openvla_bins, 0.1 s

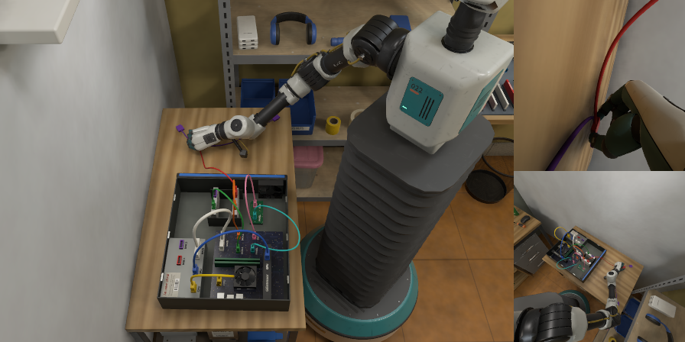R -233 -117 1582, -55 -18 82, -76 52 -39, 9, tips 11 30 124, 15 63 125, 6 44 64, -10 42 58, -22 41 52. Base. Camera 1215, 0 -59 -81

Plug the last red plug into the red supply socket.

127 125 125 128 128 128 0 128 128 128 128 128 128 128 128 128 128 128 128 128 128 128 128 128 128
